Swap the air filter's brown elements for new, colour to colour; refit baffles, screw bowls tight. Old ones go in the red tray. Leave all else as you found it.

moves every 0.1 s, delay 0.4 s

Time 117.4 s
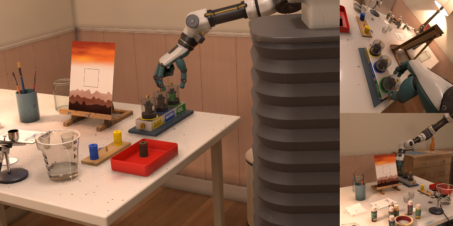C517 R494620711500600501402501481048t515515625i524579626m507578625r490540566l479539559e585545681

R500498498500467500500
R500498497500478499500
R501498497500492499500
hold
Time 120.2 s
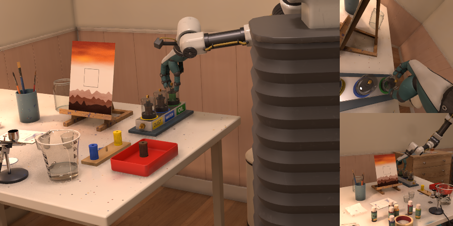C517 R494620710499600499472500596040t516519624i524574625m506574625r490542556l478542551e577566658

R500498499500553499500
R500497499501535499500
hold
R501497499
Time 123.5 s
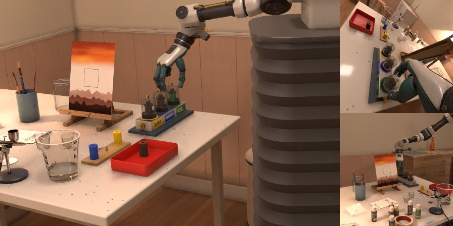C517 R494620711500600501419501441048t515515624i523579626m506578625r490540566l479539560e571546680

hold
hold
hold
R501498499500502500500t500505500i500495500m500495500
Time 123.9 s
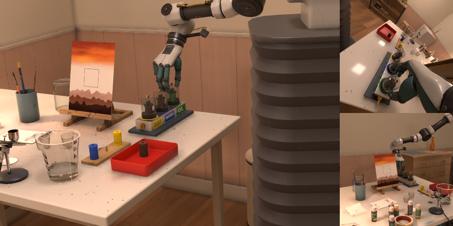C517 R493620710500600500442500418048t515515624i523578626m506578625r490540566l479539560e557545677

R501498499500506500500
R501498499501519500500t500505500i500495500m500495500
R502498499501531500500t501504499m500498499
R502498499500536501500t502516497i499491498m500493498r500500498l500500498
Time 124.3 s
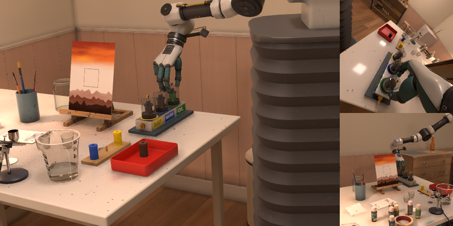C517 R494620710500600500442500419048t515515624i523578626m506578625r490540566l479539560e556545677

R502498499500536501500t503527493i498486497m499487496r500500497l500500497
R501498499500535501500t504530491i498484496m499485495
R501498498500534501500t504530491i498482496m499483495r500500497l501500497
R500498498500532500500r500500497
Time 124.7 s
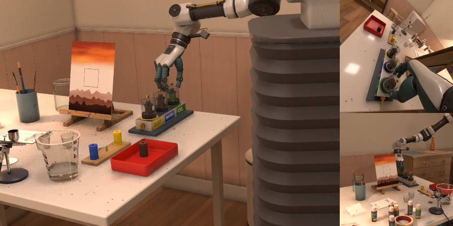C517 R494620710501600501419501441042t514519624i524575626m506575625r490540566l479539560e568546679

R500498498500531500500l501501498
R500498498501532501500r500500497l500500498
R500498499501533501500
R500498499501535500500r500501497l500500498
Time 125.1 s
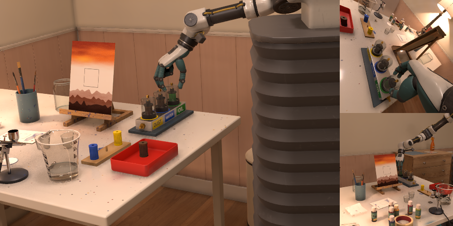C517 R494620710501600500401501487039t515521624i524575625m505575625r490540562l479539556e584545681

R500498499500536500500
R500498499500540500500
R500498499501547500500m501484495r499501498l500501499
R500498499501546500500
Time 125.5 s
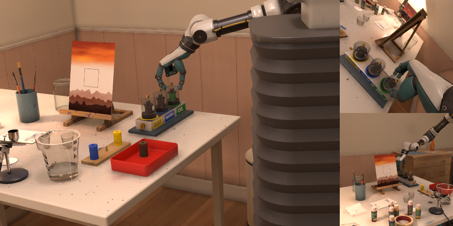C517 R494620710500600500408500540039t515521624i524575625m505574625r490540559l479539553e590553674

R500497499501537500500
R500498499501529500500t502530491r500502499l500501499
R500498499500526500500
R501497499500523500500
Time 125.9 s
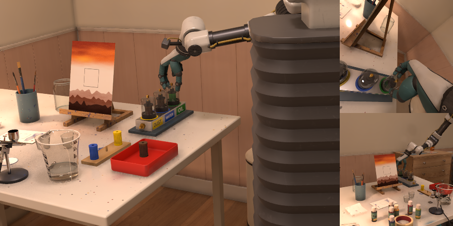C517 R494620710500600500450500587039t515521624i524575625m506574625r490542556l479540552e583563662

R501497500501520499500t506530491
R501498500501519499500
R501497499500519500500t509530491
R502497499500516500500
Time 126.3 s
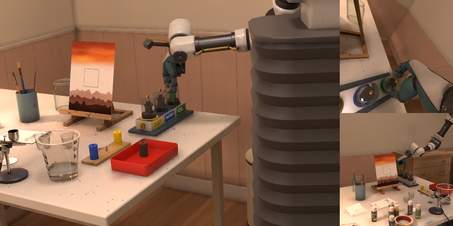C517 R494620710499600500483500599039t512521624i525574625m507574626r490543556l478541551e575566657

R502497499500512500500t511531491m498483494
R502497499500508500500
R502497499500507500500t512531491
R502497499500507499500t514531491
